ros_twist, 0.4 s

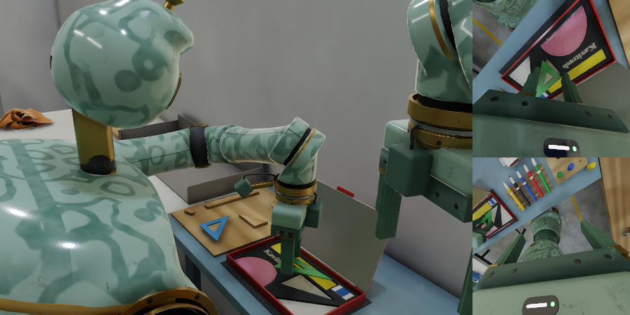R 347 -266 1133, 0 0 -100, -30 -95 0, 110. L 441 25 927, 1 1 -100, 80 60 1, 42. Base. Camera 17 -452 1369, 51 78 -37, 84 -55 0

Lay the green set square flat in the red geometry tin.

right_twist: {linear: {x: 0.000, y: 0.000, z: 0.000}, angular: {x: 0.00, y: 0.00, z: 0.00}}
right_gripper: {position: 0.110}
left_twist: {linear: {x: 0.023, y: -0.016, z: -0.047}, angular: {x: 0.01, y: 0.01, z: -0.25}}
left_gripper: {position: 0.039}
cmd_vel: {linear: {x: 0.000, y: 0.000}, angular: {z: 0.000}}
